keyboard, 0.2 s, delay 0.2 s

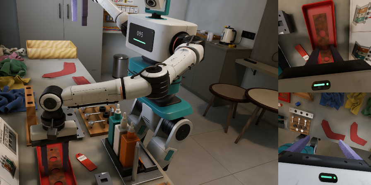R -283 167 1208, 0 100 0, -54 0 84, 128. L -218 564 602, 0 100 0, -91 -1 -42, 47. Base. Camera 1362, 4 40 92, 99 -10 0

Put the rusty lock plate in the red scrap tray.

L> r1 z15
